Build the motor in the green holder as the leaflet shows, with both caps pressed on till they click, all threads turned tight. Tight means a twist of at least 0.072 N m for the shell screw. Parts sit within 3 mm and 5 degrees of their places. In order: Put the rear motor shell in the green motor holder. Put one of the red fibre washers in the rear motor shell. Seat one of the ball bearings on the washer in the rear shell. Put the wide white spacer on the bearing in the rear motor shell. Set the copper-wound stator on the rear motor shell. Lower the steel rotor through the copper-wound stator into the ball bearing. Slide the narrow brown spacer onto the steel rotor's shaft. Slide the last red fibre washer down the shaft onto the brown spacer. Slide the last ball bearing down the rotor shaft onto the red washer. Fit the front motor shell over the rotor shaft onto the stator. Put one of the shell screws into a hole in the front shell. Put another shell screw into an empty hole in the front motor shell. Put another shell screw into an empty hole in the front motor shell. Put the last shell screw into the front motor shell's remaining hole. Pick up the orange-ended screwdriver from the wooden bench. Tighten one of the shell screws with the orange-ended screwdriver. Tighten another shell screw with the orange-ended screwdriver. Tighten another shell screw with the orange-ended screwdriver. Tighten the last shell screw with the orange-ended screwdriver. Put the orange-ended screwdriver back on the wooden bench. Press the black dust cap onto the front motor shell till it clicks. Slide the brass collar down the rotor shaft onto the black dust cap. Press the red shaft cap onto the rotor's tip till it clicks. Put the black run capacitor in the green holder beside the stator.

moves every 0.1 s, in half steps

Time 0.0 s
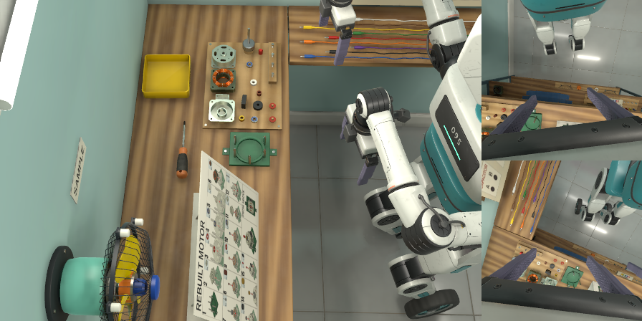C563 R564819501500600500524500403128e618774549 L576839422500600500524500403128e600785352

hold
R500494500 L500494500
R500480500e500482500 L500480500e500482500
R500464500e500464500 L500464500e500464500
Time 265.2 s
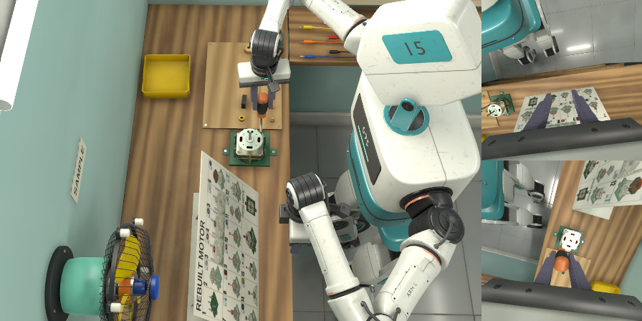C563 R517841464500600500401500489031e539792534 L535826363500600500498500400051e564779296

R504500501500386500500
R503498503500386500500e502500501
R505500504500386500500
R503500505500386500500
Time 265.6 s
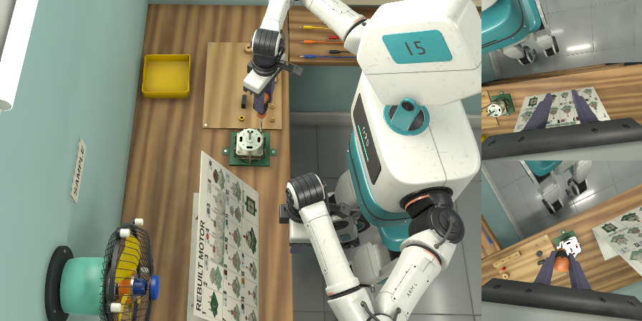C563 R518841465500600500453500412031e539793534 L535826362500600500498500400051e564779296

R502504504500386500500
R500508503500394500500
R500508503502434501500
R500506503502484501500
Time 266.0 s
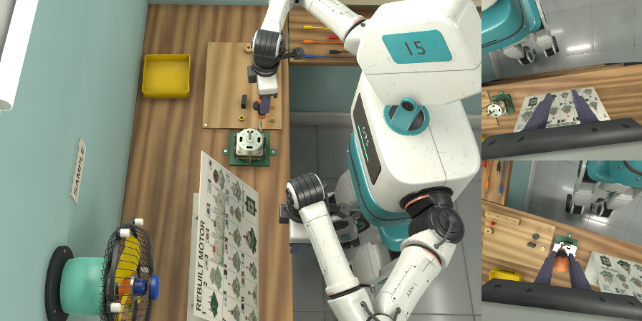C563 R519842466500600500511500401031e539796534 L535827363500600500498500400051e564779296

R500504497500544500500
R498502496500592500500e500490500
R498502496500612500500
R498502496500616500500
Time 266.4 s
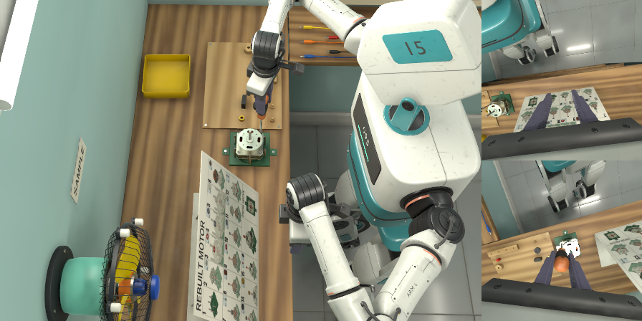C563 R518842465500600500448501415031e539795534 L535826362500600500498500400051e564779296

R497502497500616500500
R497502497500616500500
R496502499500616500500e503490503
R496502499500614500500
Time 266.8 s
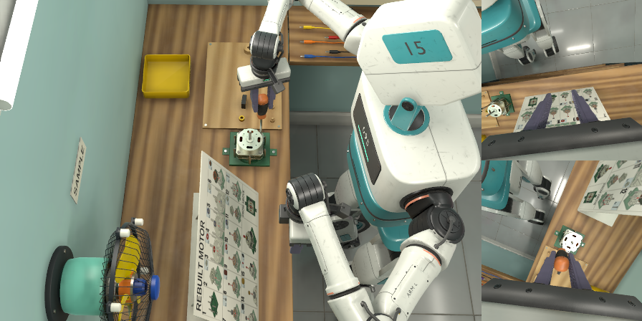C563 R517842464501600500401501485031e539793534 L535827362500600500498500400051e564779296

R496502499500614500500
R496502499500616500500
R496502502500616500500
R497502503499616502500e507490504
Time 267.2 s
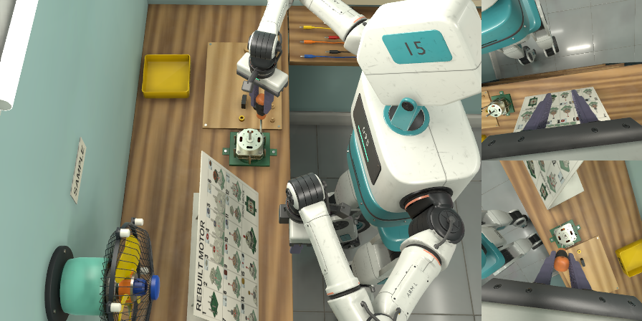C563 R516842465500600500425500566031e539792534 L535827362500600500498500400051e564779296

R497502503499616502500
R497502503500614500500
R497502503500614500500
R499502504500616500500
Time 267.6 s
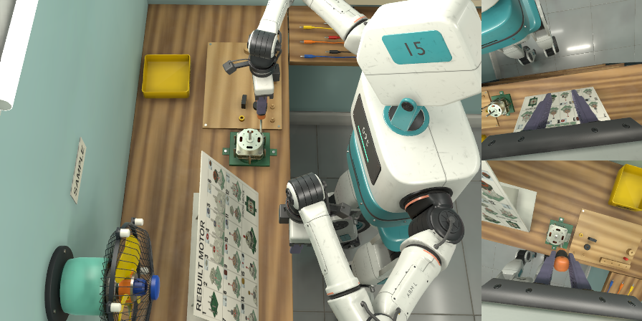C563 R516842465500600500490500600031e540791535 L535826362500600500498500400051e564779296

R500502506499616502500e510488506
R502502504499616502500
R502502504500616500500
R503502503500614500500
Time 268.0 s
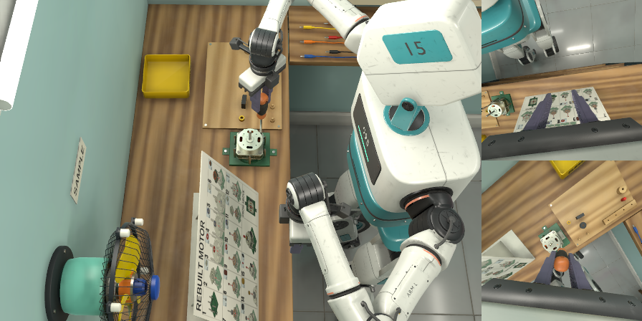C563 R517842466500600500577500563031e542789536 L535826362500600500498500400051e564779296

R503502503500616500500
R504502501500608500500
R503502500500568500500
hold
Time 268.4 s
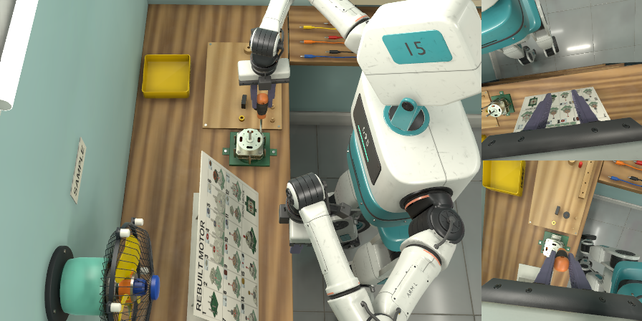C563 R517842467500600500600500506031e542789536 L535826362500600500498500400051e564779296

hold
hold
R500496500500494500500
R498490499500480500500
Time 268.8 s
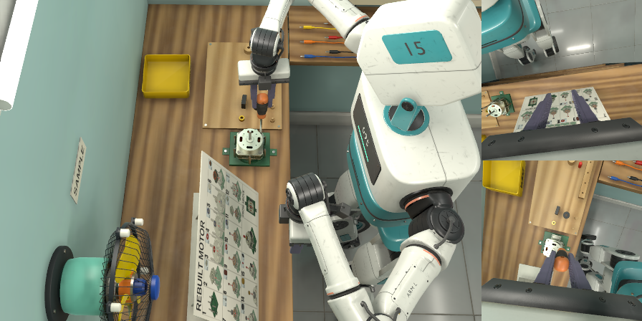C563 R517842467500600500600500509031e542789536 L535827363500600500498500400051e564779296

R497490500500442500500e500496500
R496494499500406500500e498496499
R496498499500390500500
R497500497500386500500
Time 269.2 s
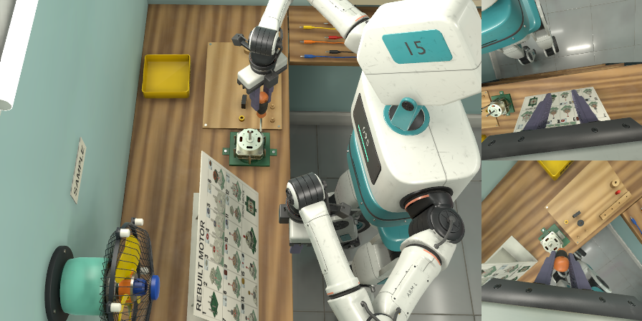C563 R516841466500600500571500570031e541789535 L535826363500600500498500400051e564779296

R498500496500386500500
R497500495499386502500
R498500496499386502500e497502495
R501500496500386500500
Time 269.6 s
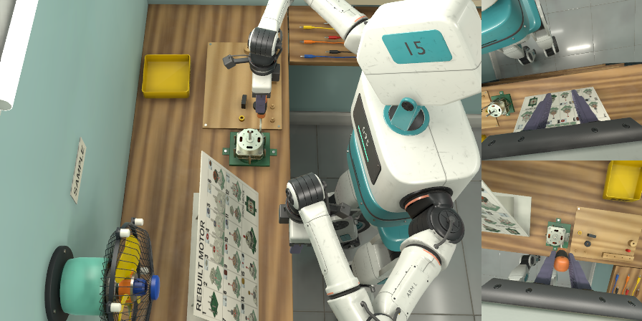C563 R516841465499600500493500600031e540790535 L535827363500600500498500400051e564779296

R501498496500386500500
R501500496500386500500
R503500497500386500500
R503500497500386500500e498500499
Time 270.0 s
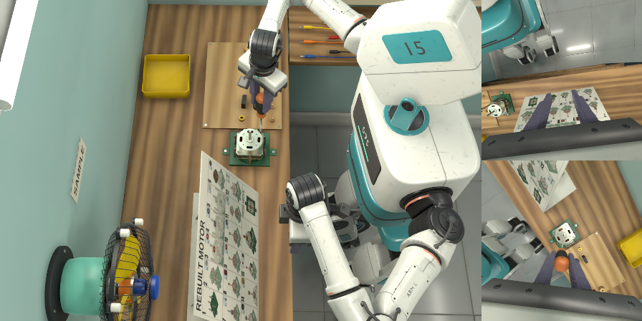C563 R517841464500600500420500560031e539792534 L535826363500600500498500400051e564779296

R504500498500386500500
R504498498500386500500
R504498498500386500500
R504500501501386498500
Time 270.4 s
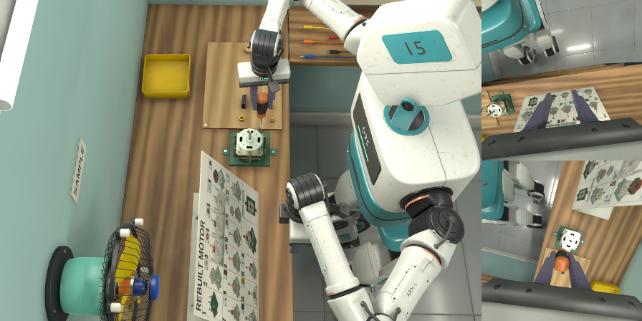C563 R517841464500600500402500478031e539793534 L535826363500600500498500400051e564779296

R506500502501386498500
R504500501500386500500e500504500
R503500503500386500500
R502500504500386500500
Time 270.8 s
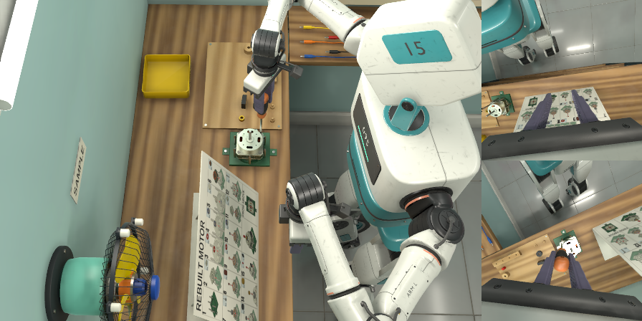C563 R518841465500600500453500412031e539795534 L535826362500600500498500400051e564779296

R502504504500386500500
R502508504500394500500e505504504
R500508503500434500500
R499506502500484500500
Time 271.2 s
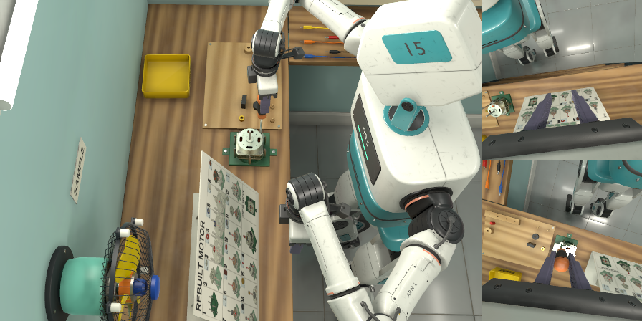C563 R518842466500600500512500401031e539796534 L535826363500600500498500400051e564779296

R500504497500544500500
R501502496500592500500
R498502496500612500500
R498502496500614500500
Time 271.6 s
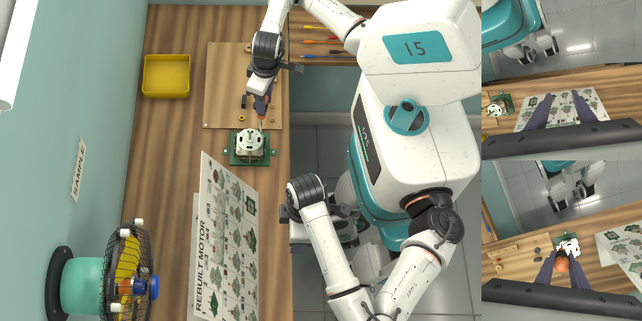C563 R518842465501600500448501415031e539796534 L535826362500600500498500400051e564779296

R497502497500614500500e502490501
R497502497500614500500
R496502499500616500500
R496502499500616500500
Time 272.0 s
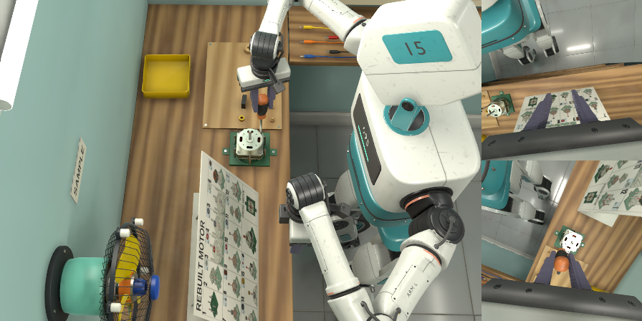C563 R517842464501600500403501474031e539794534 L535826362500600500498500400051e564779296

R496502499500616500500
R497502500500614500500e505490504
R496502502500614500500
R496502502500616500500
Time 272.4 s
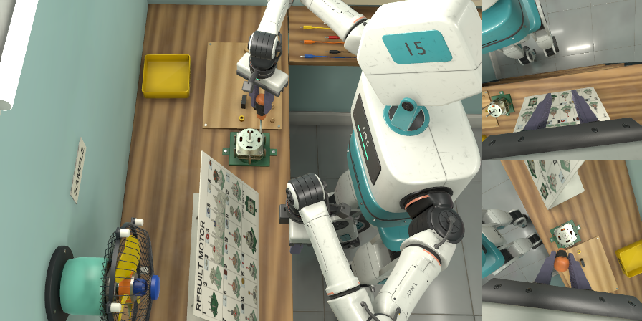C563 R516842465500600500424500565031e539792534 L535827362500600500498500400051e564779296

R497502503500616500500
R497502503499608502500
R500502503499568502500
hold
